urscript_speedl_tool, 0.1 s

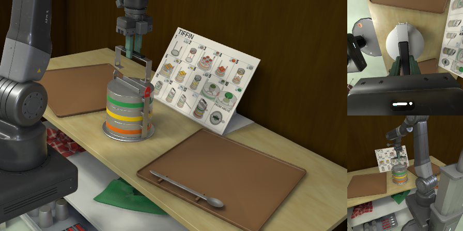R -81 510 1412, 0 100 -1, 73 0 69, 21. Base. Camera 1552, 5 46 89, 100 -10 0

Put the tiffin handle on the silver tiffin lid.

speedl(in_tool([0.006, -0.002, 0.037, 0.00, 0.00, 0.00]), a=5)
rq_move(233)
set_base([0.000, 0.000, 0.00])
